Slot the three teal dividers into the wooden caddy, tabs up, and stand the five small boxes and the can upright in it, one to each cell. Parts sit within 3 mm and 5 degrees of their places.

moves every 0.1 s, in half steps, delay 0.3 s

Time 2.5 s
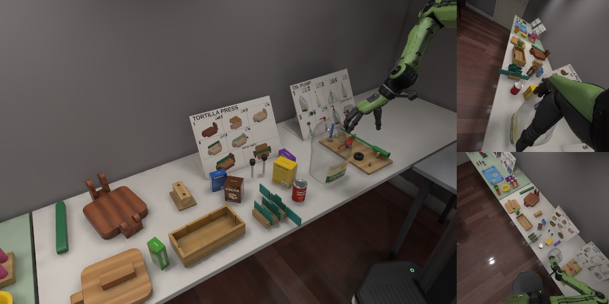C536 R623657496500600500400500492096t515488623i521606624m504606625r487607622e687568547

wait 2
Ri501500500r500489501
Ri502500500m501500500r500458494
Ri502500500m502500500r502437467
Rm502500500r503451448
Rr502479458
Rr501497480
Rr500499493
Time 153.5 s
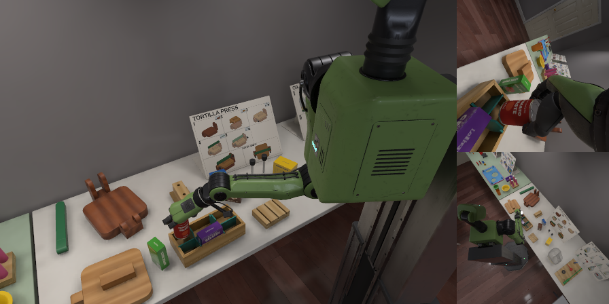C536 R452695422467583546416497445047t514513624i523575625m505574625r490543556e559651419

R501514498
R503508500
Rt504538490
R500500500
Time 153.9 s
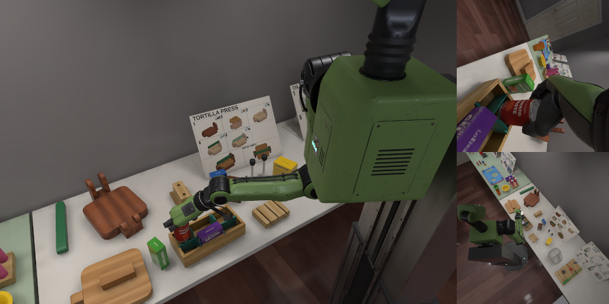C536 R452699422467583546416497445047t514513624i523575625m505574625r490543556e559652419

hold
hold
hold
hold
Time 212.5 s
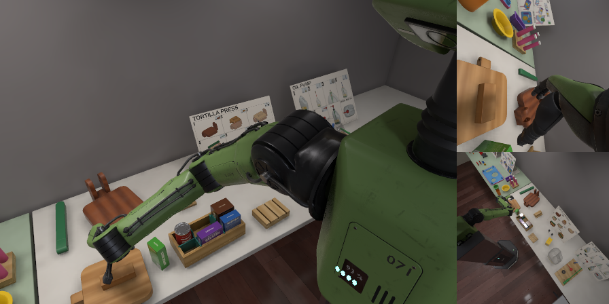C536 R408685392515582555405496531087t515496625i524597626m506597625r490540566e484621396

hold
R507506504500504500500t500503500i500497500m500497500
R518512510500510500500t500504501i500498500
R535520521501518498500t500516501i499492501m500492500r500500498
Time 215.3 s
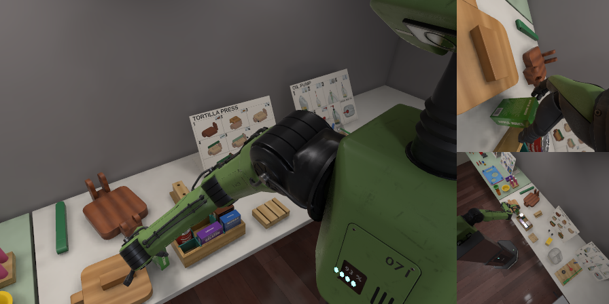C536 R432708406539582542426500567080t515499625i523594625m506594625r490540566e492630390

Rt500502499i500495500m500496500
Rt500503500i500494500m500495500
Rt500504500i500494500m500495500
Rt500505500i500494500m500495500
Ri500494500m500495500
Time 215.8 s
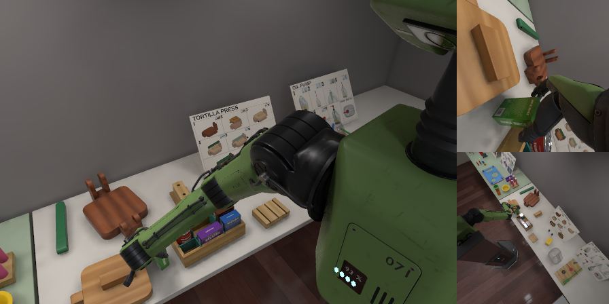C536 R432709406539582542427500568074t515501624i523590625m506591625r490540566e492630390

Rt500504500i500495500m500495500
Rt500504500i500495500m500495500
Rt500504500i500495500m500495500
Rt500504500i500495500m500495500
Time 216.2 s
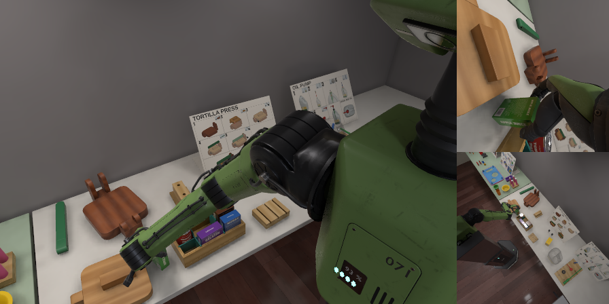C536 R432709406539582542427500568062t515506624i523583625m506585625r490540566e492630390

Rt500504500i501500500m500495500
Rt500504500i500502500m500495500
Rt500506500i500496500m500497499
Rt501521497i499489499m500491497r500500498
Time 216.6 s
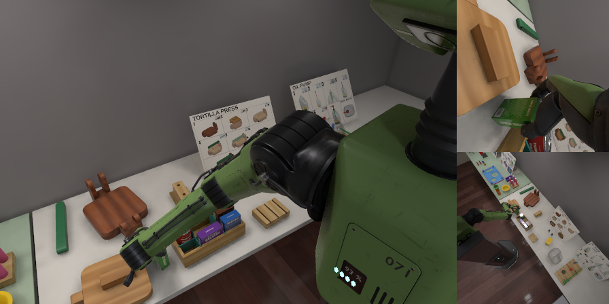C536 R432709406539582542427500568054t515510625i524580625m506579626r490540566e492630390

Rt502534493i499482497m500484495r500500497
Rt502537491i498482497m500482495r500500497
Rt503538490i498480496m499480494r500500497
Rr500500497
hold
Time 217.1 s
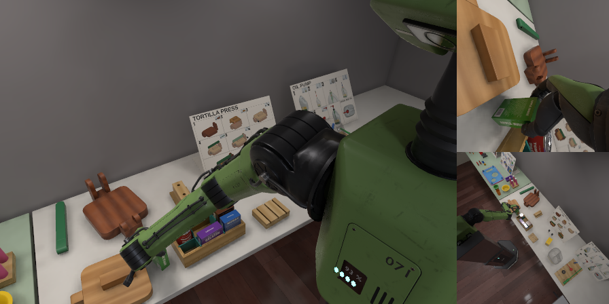C536 R432709406539582542427500568050t515513624i524578625m507578625r490540563e492630390

Rr500501497
R500496500
R501486498503498500500
R501472498504498501500r500501498
R501454496509498502500
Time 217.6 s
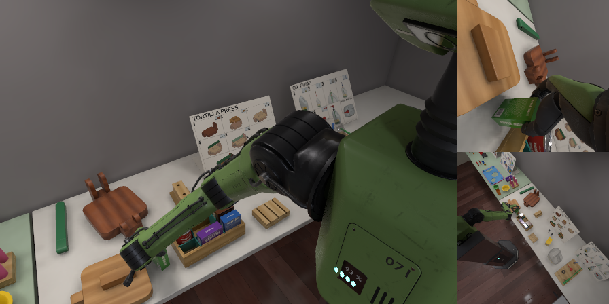C536 R432709405539582542427500568050t515513625i523578625m506578625r490541559e492630390

R499436492512498502500
R490416484514490501500r500501499
R478406474513480500500
R459418458506462499500
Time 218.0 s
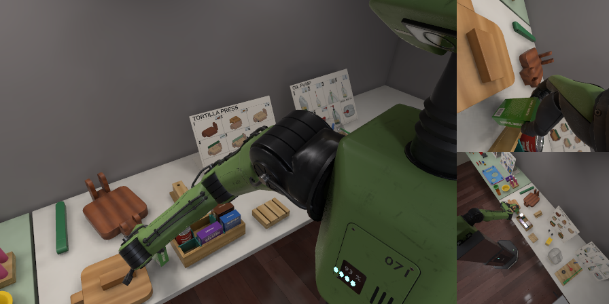C536 R432700405537580547425496566050t516513625i523578625m506577625r490542557e492626394

R443436443497448497500
R441446430495440496500
R446448424497438495500
R457448420498438496500
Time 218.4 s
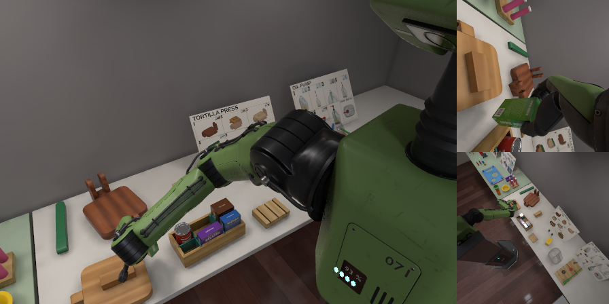C536 R424683397524578558411493546050t516513625i523578625m506577625r490543556e489618401

R465450420500440497500t501538490
R475456427501446498500
R483464436501456498500
R490474453501468498500
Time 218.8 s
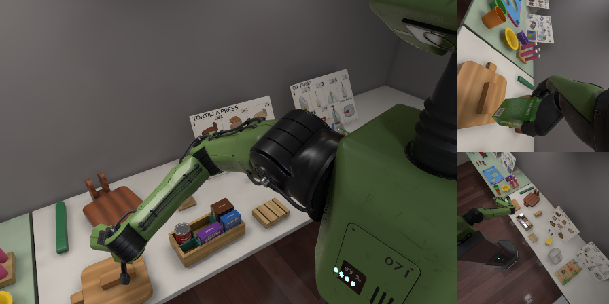C536 R413672382499578563400496503050t516513625i523578625m506577625r490543556e485611404

R495482468500478500500
R500490484
hold
R501500498500500500500
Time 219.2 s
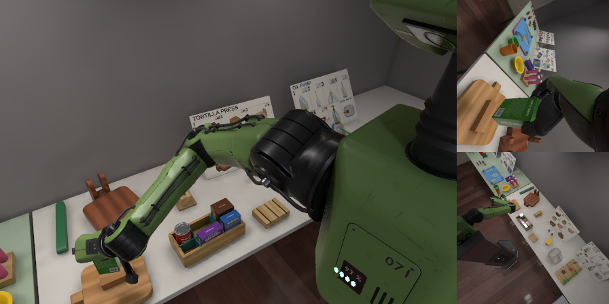C536 R410667371483577561403497478050t516513625i523577625m506577625r490543556e483607405

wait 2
B500500499
B498500492
R500498500 B496500478
B493500461
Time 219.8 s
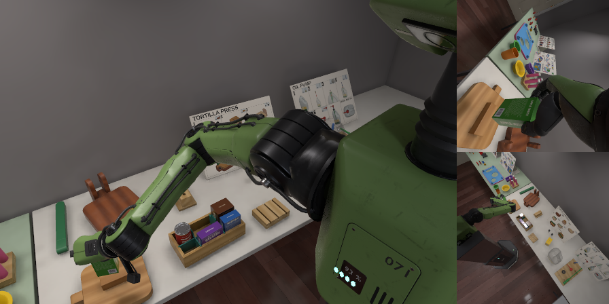C536 R410666371483577561403497476050t515513625i523577625m506577625r490543556e483606406

R503498505 B490501446
B487501435
B486501429
R503498500 B486501427
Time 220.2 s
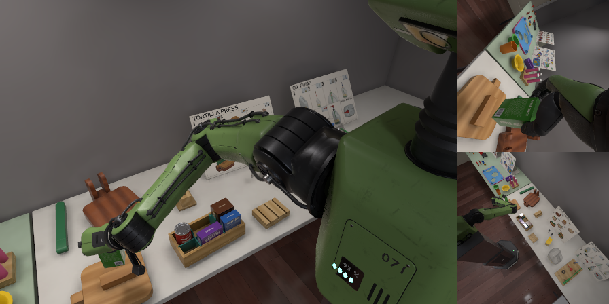C536 R415666383487577562401497484050t516513625i523577625m506577625r490543556e494606415

B486501428
B487501432
B489501442
B492500455
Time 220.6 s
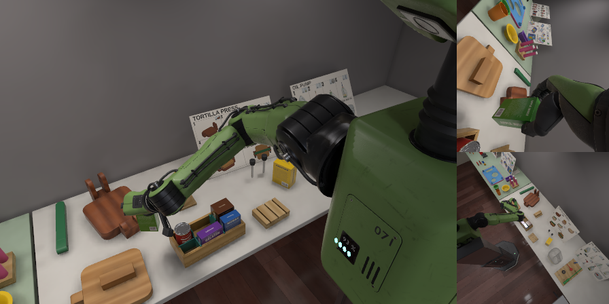C536 R437666415500577564400497504050t515513625i523577625m506577625r490543556e520606430

R498498496 B494500470
R497498495 B497500486
R495498493
hold
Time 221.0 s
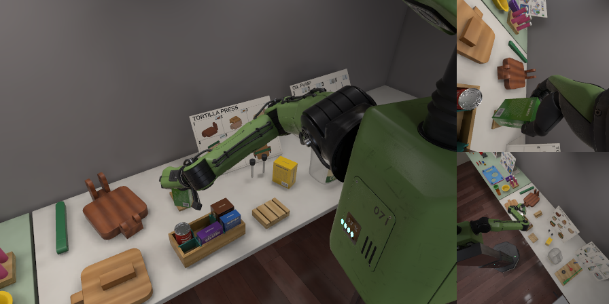C536 R458666436510577563402497520050t515513625i523577625m506577625r490543556e539606437

hold
hold
hold
hold
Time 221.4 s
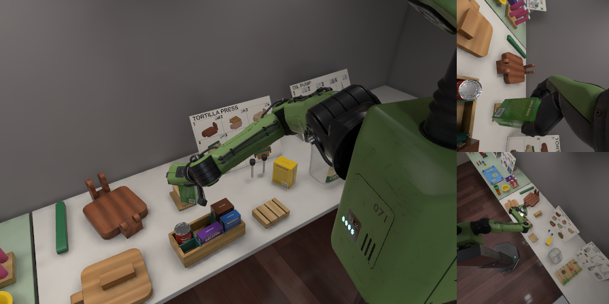C536 R459666437511577562402497521050t515513625i523577625m506577625r490543556e540607436

hold
hold
R499502492498494499500
R497506485498486499500
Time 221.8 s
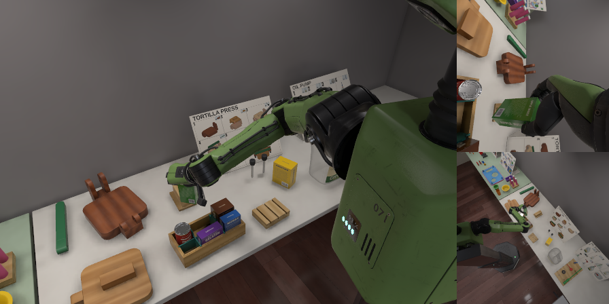C536 R459666437511577562402497521050t515513625i523577625m506577625r490543556e540607436

R496512473497474495500
R496518461497462495500
R498524446495452493500t501538489m500481495
R499528435494444492500
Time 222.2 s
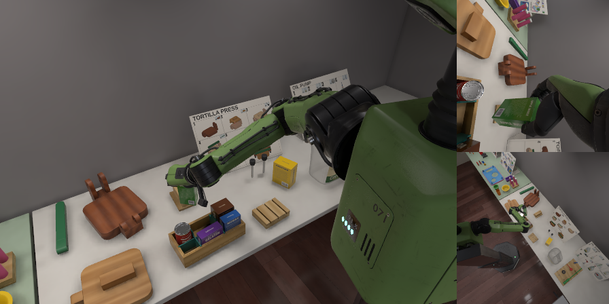C536 R458667435508578562401498515050t515513625i523577625m506577625r490543556e540606437

R506530427492440494500
R513528425491440495500
R515534435491448498500
R515542450494460501500
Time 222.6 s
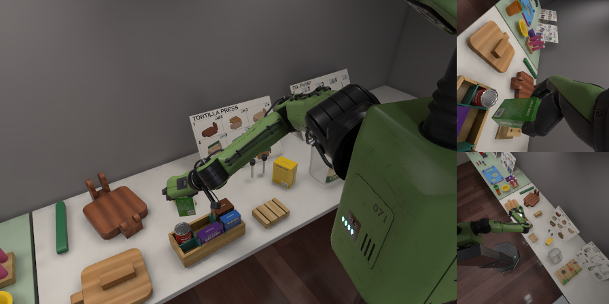C536 R457673424490580559402503479050t514513624i524578625m506578625r490543556e544604438

R512546473496478502500
R506542489
R502534494499498502500
R501526496
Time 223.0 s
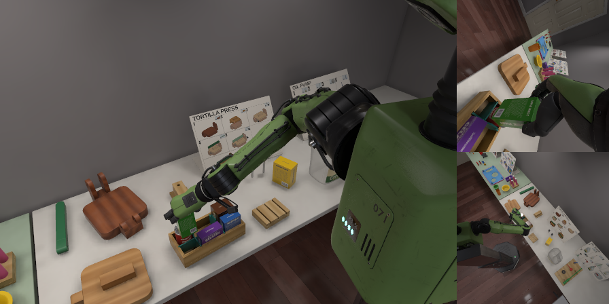C536 R459681411472582549415503448050t514513624i524578625m507578625r490543556e550610435

R503514497
Rt504538490
R501498498
hold
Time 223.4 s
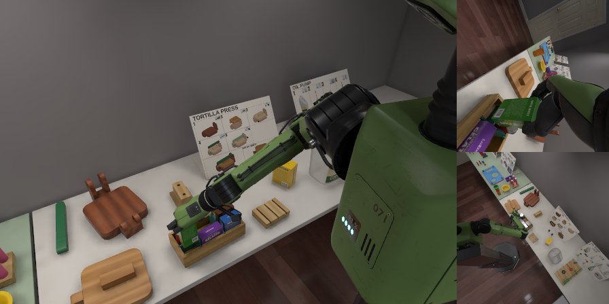C536 R459688410471583548416502446050t514513624i524578625m507578625r490543556e553617430

hold
hold
hold
hold
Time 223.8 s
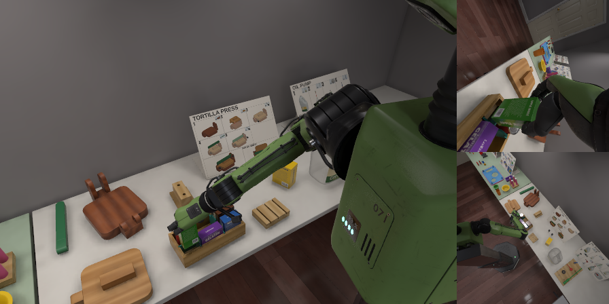C536 R459688410471583548416502446050t515513624i524578625m507578625r490543556e553616430

R498500499
R497500500500502500500
R498504499
R498508499
R501514498
R501516498
R501518498
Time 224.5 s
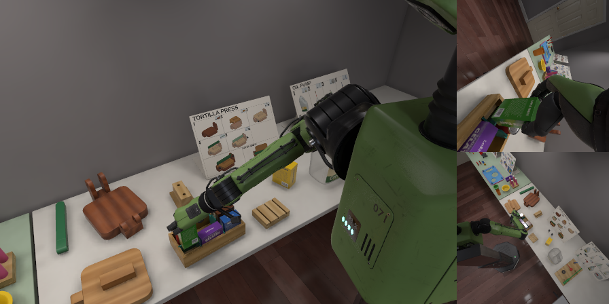C536 R459688410471583548415502447050t515513624i524578625m507578625r490543556e554618429

R500516500
R498516499499500502500
R500514500
R501508498
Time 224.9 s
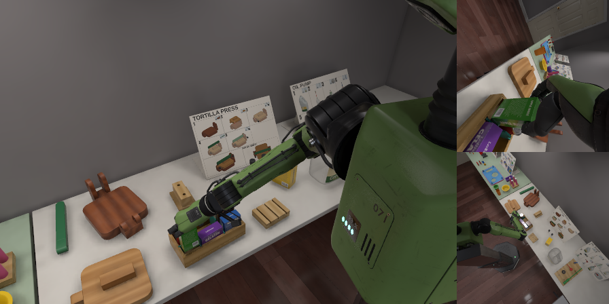C536 R459692410471583548415502447050t515513624i524578625m507578625r490543556e555622426

R501502498
hold
hold
hold
